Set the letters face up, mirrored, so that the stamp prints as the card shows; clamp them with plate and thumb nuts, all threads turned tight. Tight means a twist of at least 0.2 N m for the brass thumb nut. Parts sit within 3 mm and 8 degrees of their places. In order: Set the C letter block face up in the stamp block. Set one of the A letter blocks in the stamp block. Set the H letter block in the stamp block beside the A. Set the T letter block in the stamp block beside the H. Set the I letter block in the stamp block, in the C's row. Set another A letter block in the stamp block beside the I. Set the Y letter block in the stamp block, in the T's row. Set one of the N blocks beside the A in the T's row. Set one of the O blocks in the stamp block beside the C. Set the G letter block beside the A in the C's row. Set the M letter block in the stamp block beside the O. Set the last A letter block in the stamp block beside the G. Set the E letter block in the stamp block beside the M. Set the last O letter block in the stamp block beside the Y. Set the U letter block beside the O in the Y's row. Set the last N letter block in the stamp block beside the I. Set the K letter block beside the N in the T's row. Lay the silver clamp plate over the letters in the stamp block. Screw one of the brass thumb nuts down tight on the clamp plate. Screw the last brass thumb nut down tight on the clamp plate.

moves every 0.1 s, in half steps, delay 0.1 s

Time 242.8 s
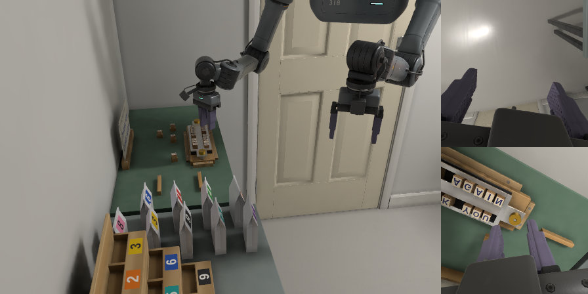C529 R486658571500600500570500428033e533615636 L585623477500600500405500530094e639598543

done
